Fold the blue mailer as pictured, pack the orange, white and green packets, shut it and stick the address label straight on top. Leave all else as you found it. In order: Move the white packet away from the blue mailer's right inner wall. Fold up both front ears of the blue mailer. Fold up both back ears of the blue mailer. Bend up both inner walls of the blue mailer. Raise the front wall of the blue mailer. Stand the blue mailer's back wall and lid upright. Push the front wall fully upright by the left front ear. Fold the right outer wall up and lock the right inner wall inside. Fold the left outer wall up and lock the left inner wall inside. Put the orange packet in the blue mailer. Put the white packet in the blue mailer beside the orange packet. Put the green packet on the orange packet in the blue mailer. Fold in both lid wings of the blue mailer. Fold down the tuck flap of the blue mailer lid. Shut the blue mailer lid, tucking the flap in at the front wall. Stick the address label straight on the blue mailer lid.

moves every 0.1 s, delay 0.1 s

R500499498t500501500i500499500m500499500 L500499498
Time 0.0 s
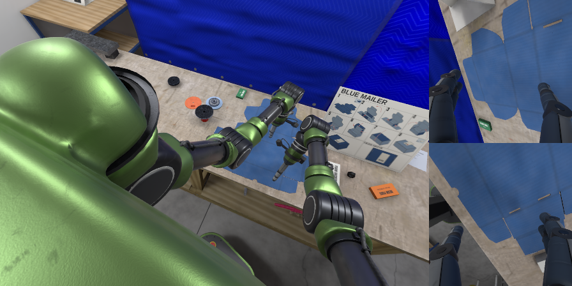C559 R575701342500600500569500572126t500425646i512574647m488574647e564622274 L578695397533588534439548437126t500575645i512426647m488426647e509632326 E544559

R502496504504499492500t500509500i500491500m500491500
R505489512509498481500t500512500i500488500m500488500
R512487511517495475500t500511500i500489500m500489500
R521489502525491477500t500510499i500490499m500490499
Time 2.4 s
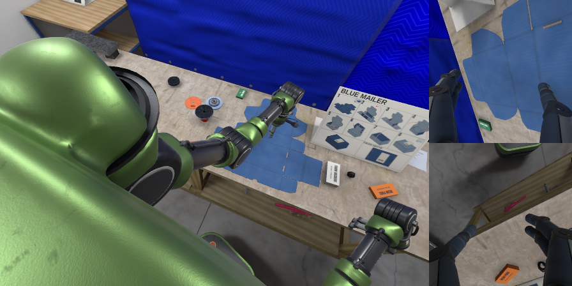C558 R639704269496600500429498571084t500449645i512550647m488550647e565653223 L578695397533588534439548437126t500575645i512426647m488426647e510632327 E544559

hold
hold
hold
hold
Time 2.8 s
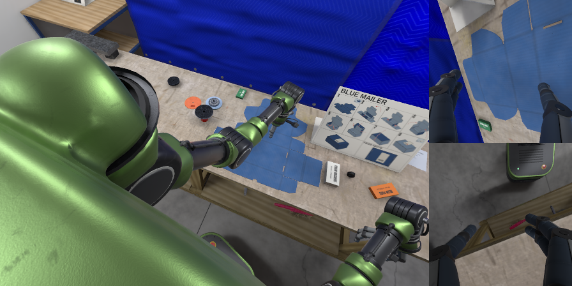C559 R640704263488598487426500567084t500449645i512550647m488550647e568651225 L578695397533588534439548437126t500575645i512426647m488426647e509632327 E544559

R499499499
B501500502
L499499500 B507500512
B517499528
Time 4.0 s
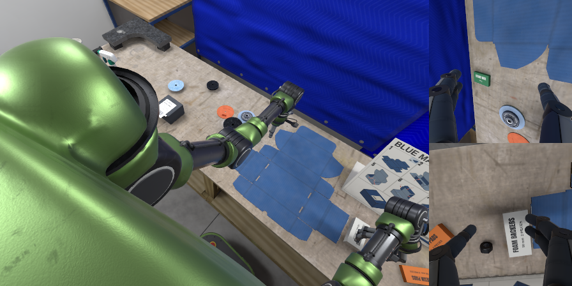C559 R640705263488598487426500567084t500449645i512550647m488550647e566651222 L577695396533588534439547437126t500575645i512426647m488426647e509632324 E544559

B509500515
hold
hold
hold
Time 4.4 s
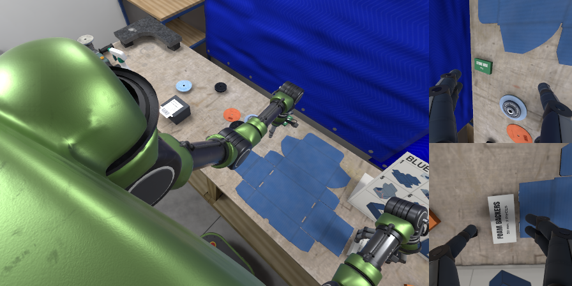C559 R640704263488598487426500567084t500449645i512550647m488550647e568651225 L578695397534588534439548437126t500575645i512426647m488426647e509633326 E544559

hold
hold
hold
hold
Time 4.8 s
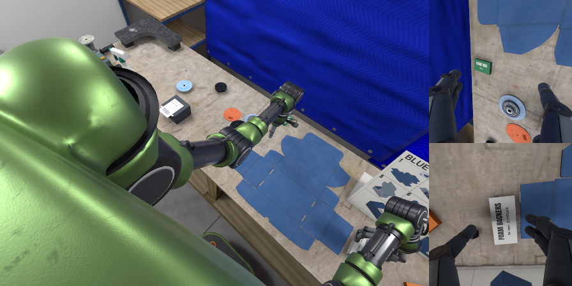C559 R641704263488598487426500567084t500449645i512550647m488550647e569651226 L578695397533588534439548437126t500575645i512426647m488426647e509632327 E544559

hold
hold
R498499501
R497500504501499499500
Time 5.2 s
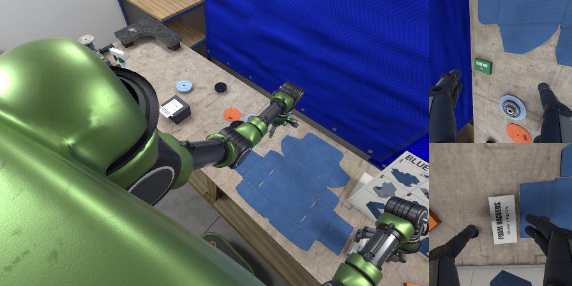C558 R641704263488598487426500567084t500449645i512550647m488550647e569651226 L578695397533588534439548437126t500575645i512426647m488426647e509632327 E544559

R498500506
R498500504
R498499501500499500500
hold
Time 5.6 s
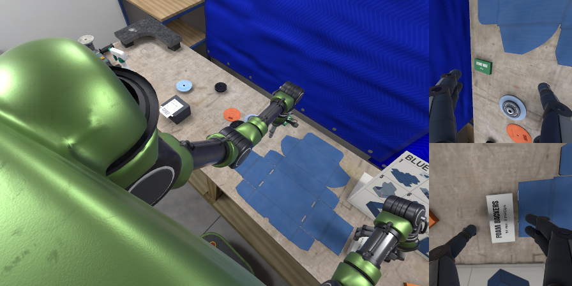C559 R640704265489599487425500567084t500449645i512550647m488550647e568651226 L578695397533588534439548437126t500575645i512426647m488426647e509632327 E544559

hold
R499499499
hold
hold
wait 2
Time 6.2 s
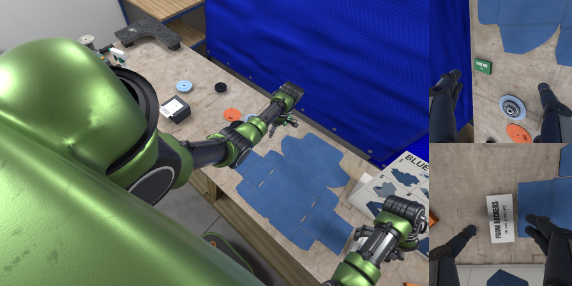C558 R640704265488599487425500566084t500449645i512550647m488550647e568651226 L578695397533588534439548437126t500575645i512426647m488426647e509632327 E544559

hold
E492500
R499499499 E469499
E435498
E403497
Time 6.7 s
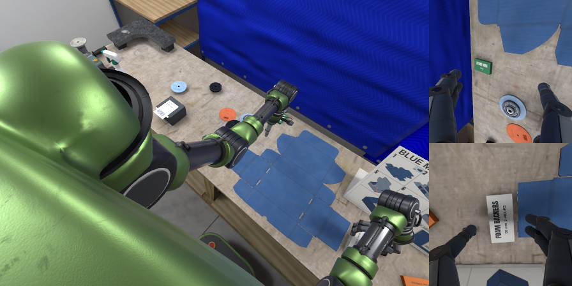C558 R636704279490599486419500559084t500449645i512550647m488550647e569651233 L562695404530588537445548431126t500575645i512426647m488426647e500632328 E538558

E382496
E380496
E396497
E428498
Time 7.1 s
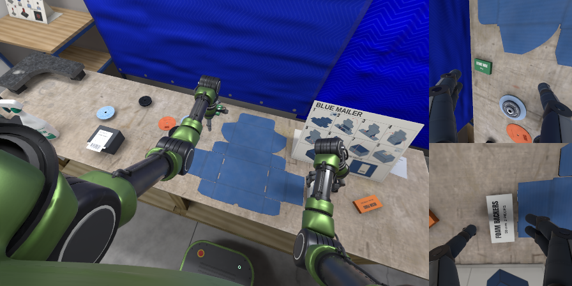C558 R606705332496599483402500520084t500449645i512550647m488550647e563651263 L486695416512588546478548415126t500575645i512426647m488426647e462632321 E514558

hold
hold
hold
hold
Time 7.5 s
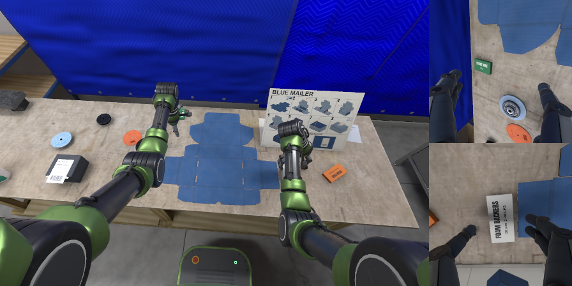C557 R586705351500599483400500501084t500449645i512550647m488550647e557652274 L452695410503588548495548412126t500575645i512426647m488426647e446632313 E503557

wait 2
R499509499500501500500t500502500i500499500m500499500
R498518499t500506500i500496500m500496500
R498524500
R498524500500501500500t500506500i500496500m500496500
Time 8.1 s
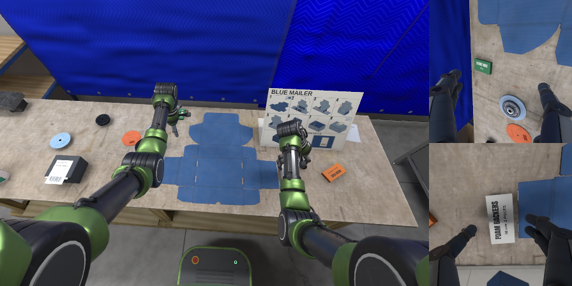C557 R585708351500598483400500502078t500452645i512548647m488548647e557651275 L452695410503588548495548412126t500575645i512426647m488426647e446632313 E503557

R499522500t500505500i500495500m500495500
R500519499t500505500
R500517499t500505500i500495500m500495500
R500515498t500505500i500495500m500495500
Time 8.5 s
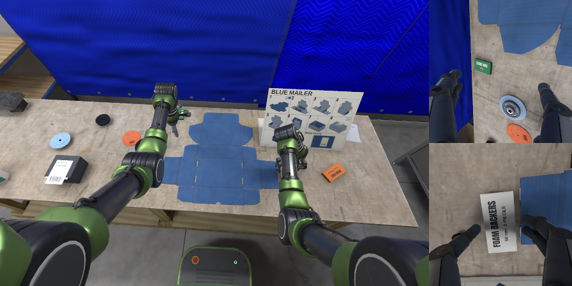C557 R585715351499598482400500502067t500459645i512543647m488543647e557651276 L452695410503588548495548412126t500575645i512426647m488426647e446632312 E503557

R500510499t500505500i500495500m500495500
Rt500505500i500495500m500495500
Rt500505500i500495500m500495500
Rt500505500i500495500m500495500
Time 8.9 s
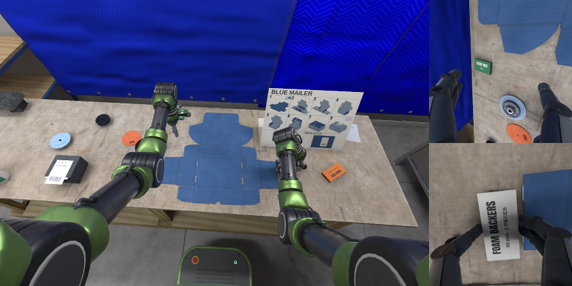C557 R585718351499598483400500502058t500463645i512539647m488539647e557651276 L452695410503588548495548412126t500575645i512426647m488426647e446632312 E503557

Rt500500501i500495500m500499500
Rt500503500i500498500m500498500
Rt500507499i500495499m500495499
Rt500512497i500493498m500491498
Ri500492498
Rt500512498i500491499m500490499
Rt500511498
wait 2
R500490499
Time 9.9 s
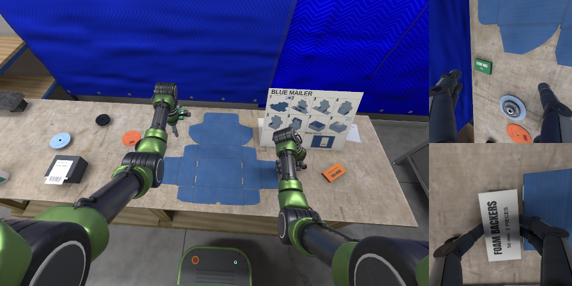C557 R585718351499598483400500502051t500467645i512535647m488536647e557651276 L452695410503588548495548412126t500575645i512426647m488426647e446632312 E503557

R500478498
R503464495
R508456489
R519464475
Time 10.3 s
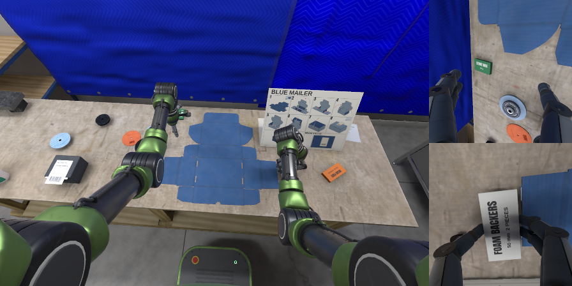C557 R585712351500599483400500502051t500467645i512535647m488536647e557652274 L452695410503588548495548412126t500575645i512426647m488426647e446632312 E503557

R530477461500499500500
R538490450
R541498446
R537509451
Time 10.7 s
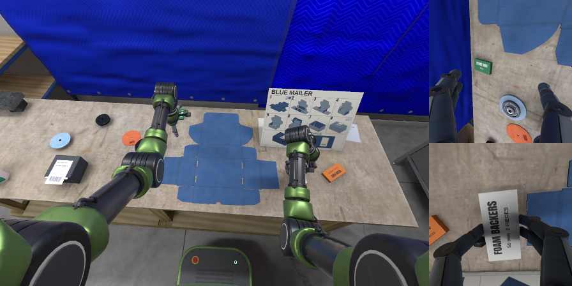C557 R592704342499599483400500502051t500467645i512535647m488536647e558654266 L452695410503588548495548412126t500575645i512426647m488426647e446632312 E503557

R531520459
R520529473
R511533485
R504530494
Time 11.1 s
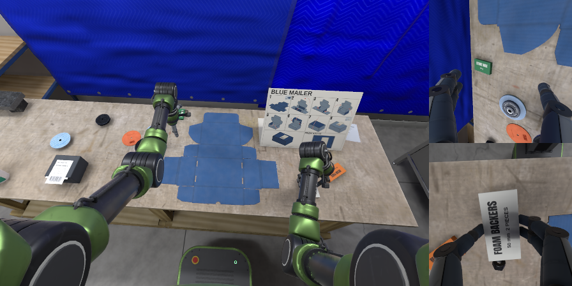C557 R603710328499599483400499502051t500467645i512535647m488536647e557656256 L452695411503588548495548412126t500575645i512426647m488426647e446632313 E503557

R501523498
R499514499
hold
hold
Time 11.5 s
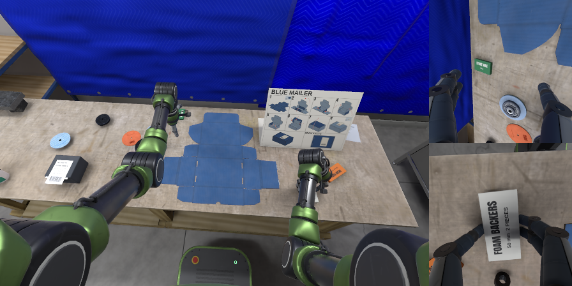C557 R604718327499598483400500502051t500467645i512535647m488536647e557656255 L452695410503588548495548412126t500575645i512426647m488426647e446632313 E503557

hold
R500499499
hold
Rt500508499i500493499m500493499
Rt500503500i500498500m500498500
Rt500499500i500501500m500501500
Rt500498500i500502500m500502500
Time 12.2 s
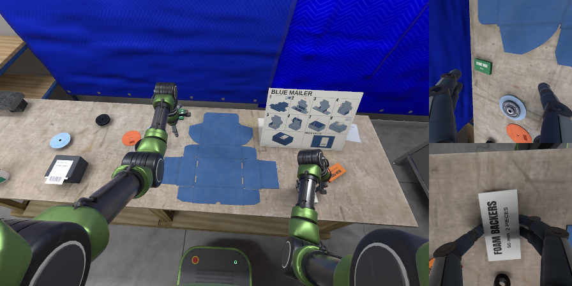C557 R604718327500598483400500501055t500465645i512537647m488537647e557656256 L452695410503588548495548412126t500575645i512426647m488426647e446632313 E503557

Rt500497500i500503500m500503500
Rt500496500i500504500m500504500
Rt500489500i500510500m500509500
Ri500507500m500507500
hold
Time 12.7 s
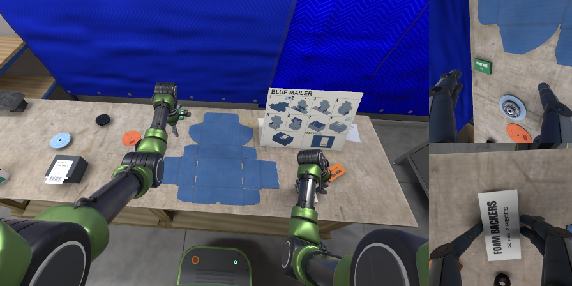C557 R604718327500598483400500501067t500458646i512543647m488543647e557656256 L452695410503588548495548412126t500575645i512426647m488426647e446632313 E503557

hold
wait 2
R500498499
R500488499
R500475499
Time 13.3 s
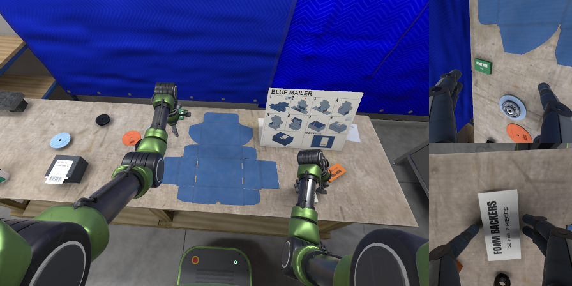C557 R604718327500598483400500501074t500454645i512545647m488545647e557656256 L452695410503588548495548412126t500575645i512426647m488426647e446632313 E503557

R500456499
R499445499
R499453499
hold
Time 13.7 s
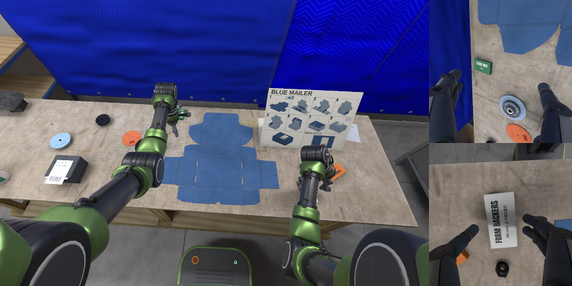C557 R604705327500599483400500502074t500454645i512545647m488546647e557656256 L452695410503588548495548412126t500575645i512426647m488426647e446632313 E503557

hold
hold
R500498499
hold
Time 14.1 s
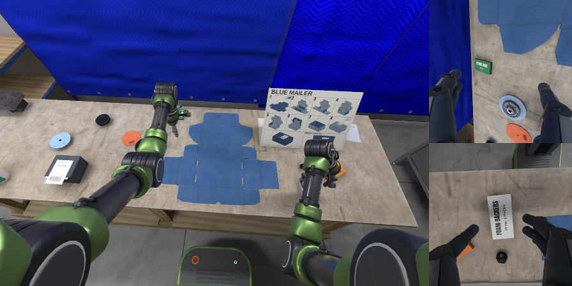C557 R604701327500599483400500501074t500454645i512545647m488546647e557656256 L452695410503588548495548412126t500575645i512426647m488426647e446632313 E503557

hold
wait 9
Rt500495501i500504501m500504501
Rt500486502i500514501m500513501
Rt500479502i500521501m500521501
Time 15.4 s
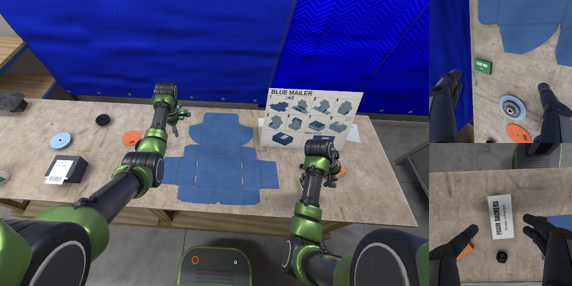C557 R604701327500599483400500502084t500448647i512550648m488550648e557656256 L452695410503588548495548412126t500575645i512426647m488426647e446632313 E503557

Rt500480500i500520500m500520500
Rt500484498i500516498m500517498
Ri500509498
hold
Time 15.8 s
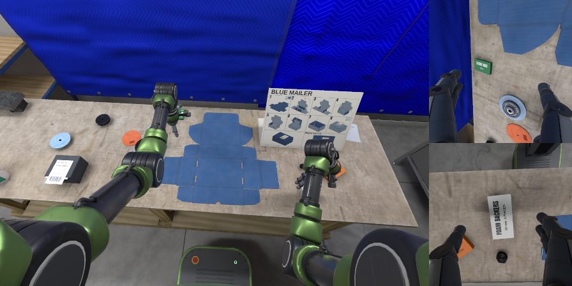C557 R604701327500599483400500502126t500426646i512572647m488572647e557656256 L452695410503588548495548412126t500575645i512426647m488426647e446632313 E503557

hold
R493493497510509504500t500504500i500496500m500496500 L502500482501490496500t500496500i500504500m500504500
R485488496519519509500t500512500i500488500m500488500 L503500464501481492500t500488500i500512500m500512500
R478483493526528513500i500488500m500488500 L505501448500472488500t500488500i500512500m500512500
R475482491528533516500t500511500i500489500m500489500 L505500441500469486500t500489500i500511500m500511500
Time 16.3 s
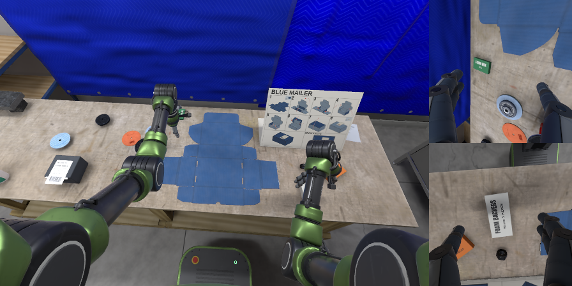C557 R601699327494600494401494512115t500433646i512565647m488566647e556657251 L452696405501587548507548413116t500568646i512434647m488434647e445639304 E503557

R474483492528535517500t500511500i500489500m500489500 L506500439499468485500t500489500i500511500m500511500
R474485493526537518500t500511500i500489500m500489500 L506500439498468485500t500489500i500511500m500511500
R474488495524538519500t500511500i500489500m500489500 L506501440496469485500t500489500i500511500m500511500
R474489495521539520500t500510500i500489498m500489499 L506501440495469484500t500489500i500511499m500511499
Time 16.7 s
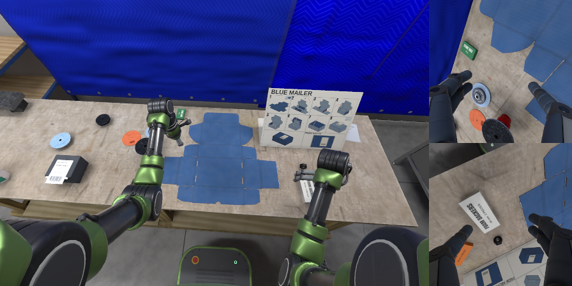C557 R593694326481594528414470542089t500446646i512552647m488552647e551657241 L454696388498588548543544421090t500554646i512447647m488447647e444650287 E503557

R473490494519540521500t500511495i500489493m500489494 L505501440493469484500t500489495i500511494m500511494
R473491494516541522500t500511491i500488488m500488489 L505501439492470483500t500489491i500512490m500512490
R472492494514541523500t500513485i500487486m500487485 L506500439491471483500t500487484i500513485m500513485
R472494494511541524500t500512488i500489490m500489489 L506501438490471482500t500489488i500511489m500511489
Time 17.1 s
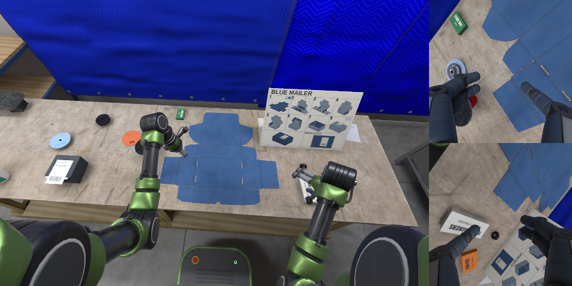C557 R586691326479583552442447561064t500458642i512539641m488539642e547657233 L455696371499591542569531435064t500542642i512460642m488460642e442654274 E503557

R472495495508541524500t500509492i500496495m500497494 L506501438489472482500t500496499i500501500m500501500
R472496495505542525500t500503496i500497498m500497498 L505501438487473481500t500491497i500506498m500506498
R472497496502542525500t500502499 L505501438486474481500t500498498i500502498m500502498
R472499495500542526500 L505500439485475480500t500500496i500502496m500502496
